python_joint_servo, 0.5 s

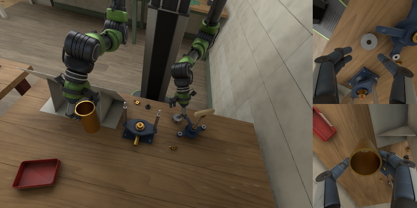R joints -5 17 99 -11 -77 -165, 620 -198 249, 0 0 -100, -98 21 0, 61, tips 0 -40 145, 12 38 146, -12 39 147. L joints -19 -15 109 -33 -71 -122, 410 169 97, -1 0 -100, 82 57 -1, 60, tips 0 39 145, 12 -38 146, -12 -38 147. Torso joints 724. Base. Camera 903 57 742, -62 0 -79, -18 97 14
right.servo_j([-0.079, 0.297, 1.728, -0.189, -1.352, -2.873])
right.gripper.move(0.061)
right.move_thumb(0.000, -0.040, 0.145)
right.move_index(0.012, 0.038, 0.146)
right.move_middle(-0.012, 0.039, 0.147)
left.servo_j([-0.324, -0.258, 1.905, -0.571, -1.243, -2.133])
left.gripper.move(0.060)
left.move_thumb(0.000, 0.039, 0.145)
left.move_index(0.012, -0.038, 0.146)
left.move_middle(-0.012, -0.038, 0.147)
torso.move(0.724)
base.move(0.000, 0.000, 0.000)

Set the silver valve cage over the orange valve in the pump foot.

right.servo_j([-0.079, 0.298, 1.732, -0.190, -1.357, -2.873])
right.gripper.move(0.046)
right.move_thumb(0.000, -0.013, 0.139)
right.move_index(0.012, 0.016, 0.142)
right.move_middle(-0.012, 0.016, 0.142)
left.servo_j([-0.247, -0.281, 1.892, -0.544, -1.158, -2.199])
left.move_index(0.012, -0.037, 0.146)
